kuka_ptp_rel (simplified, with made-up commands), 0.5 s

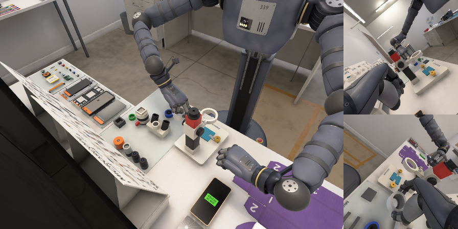R joints 57 49 -73 105 90 -56 -38, 470 -121 101, 0 0 -100, 10 100 0, 52, tips 15 11 124, 24 78 125, 6 78 125, -9 40 59, -21 40 53. L joints 64 29 -62 43 131 -90 -98, 595 152 148, -12 -49 -87, 21 84 -50, 0, tips 21 -44 80, 17 -48 124, 6 -44 74, -10 -40 66, -22 -39 60. Torso joints 742. Base. Camera 942 232 754, -50 -42 -75, -59 80 -5

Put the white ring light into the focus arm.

R: PTP_REL {A1 10.35, A2 -7.10, A3 2.06, A4 5.22, A5 -1.22, A6 -7.30, A7 17.22}
R: GRIP(37.2)
R: SET_thumb({thumb_x -1.0, thumb_y 0.7, thumb_z 0.1})
R: SET_ring({ring_x -0.9, ring_y 0.9, ring_z -1.0})
R: SET_little({little_x -0.4, little_y 0.9, little_z -0.7})
L: PTP_REL {A1 0.03, A2 0.02, A3 0.00, A4 0.04, A5 0.01, A6 0.00, A7 0.05}
